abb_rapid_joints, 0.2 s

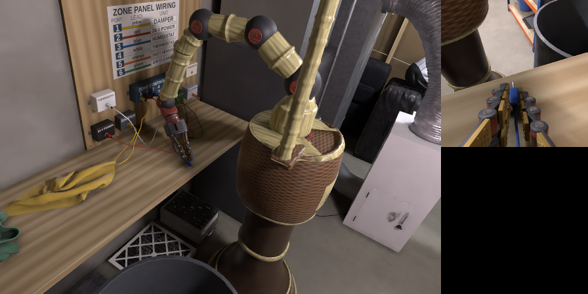R joints -6 55 29 77 -160 -64 8, 419 127 889, -70 24 -68, 32 95 0, 13. Torso joints 421. Base. Camera -228 1006 1738, 39 -72 -58, -83 -55 12
MoveAbsJ [-5.9,55.1,29.2,77.4,-160.0,-63.9,8.0], vmax, fine, tool0;
g_MoveTo 12.8;
Set_torso [420.7];
Set_base [0.0,0.0,0.0];

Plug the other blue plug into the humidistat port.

MoveAbsJ [-5.7,54.4,29.2,77.9,-159.8,-64.2,8.2], vmax, fine, tool0;
g_MoveTo 0.0;
